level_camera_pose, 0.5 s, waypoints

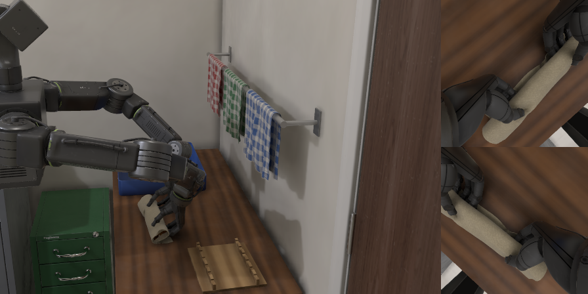R -173 755 1428, -83 55 -5, 53 82 23, 12, tips 12 26 104, 18 52 105, 3 50 105, -11 48 102, -23 49 92. L -203 755 1556, -79 55 -28, -57 -82 0, 14, tips 12 -25 105, 17 -52 106, 3 -51 105, -11 -50 102, -23 -48 92. Base. Camera 781, 1 33 94, 100 -2 0
R457689607417555495553582523012t500500500i500500500m500500500r500500500l500500500 L449689639421555472443418500014t500500500i500500500m500500500r500500500l500500500 B500500500

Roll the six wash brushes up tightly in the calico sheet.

R458688607432573499570566527019t501497500i500504500m500506500r500508500l500508500 L451688639436573475425434497018t500502499i500497500m500495500r500495501l500491500
